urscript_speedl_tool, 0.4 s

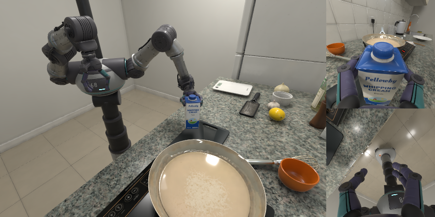R -223 200 471, 0 100 0, -99 0 -14, 42, tips 0 -29 96, 8 25 97, -8 25 97. L 99 310 524, 1 12 -99, -100 0 -1, 48, tips 0 31 96, 8 -28 96, -8 -29 97. Camera 463, -3 53 85, 100 5 0

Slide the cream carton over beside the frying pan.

speedl(in_tool([0.000, 0.000, 0.000, 0.00, 0.00, 0.00]), a=5) # right
rq_move(137) # right
set_thumb([0.000, -0.001, 0.001]) # right
set_index([0.000, 0.006, 0.001]) # right
set_middle([0.000, 0.006, 0.001]) # right
speedl(in_tool([0.005, 0.200, 0.031, -0.70, -0.03, 0.06]), a=5) # left
rq_move(153) # left
set_thumb([0.000, 0.000, 0.000]) # left
set_index([0.000, 0.000, 0.000]) # left
set_middle([0.000, 0.000, 0.000]) # left
